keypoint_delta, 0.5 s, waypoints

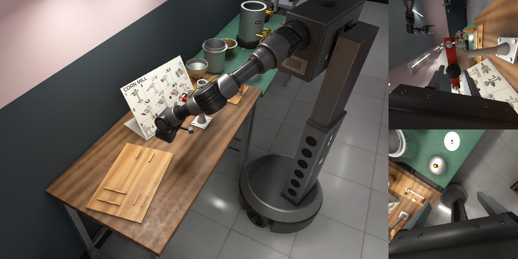R 515 713 1740, 0 100 0, 94 0 35, 110. L -30 935 1131, 47 0 88, -32 93 17, 42. Base. Camera 1155, 0 69 72, 100 1 0

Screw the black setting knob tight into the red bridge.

R500500500550500588449500412 L500500501489469506514529492 B500500500
